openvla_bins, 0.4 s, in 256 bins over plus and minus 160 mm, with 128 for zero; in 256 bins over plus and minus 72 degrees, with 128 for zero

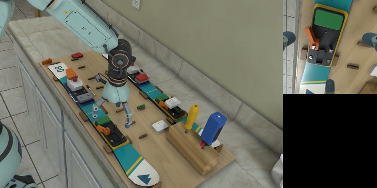R -99 76 927, -14 78 61, 93 -11 35, 113, tips 0 -66 147, 54 31 147, -56 33 147. Base. Camera 750, 13 -77 -62

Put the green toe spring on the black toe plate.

153 107 158 129 121 122 151 128 135 128 119 123 128 137 123 128 128 128 128
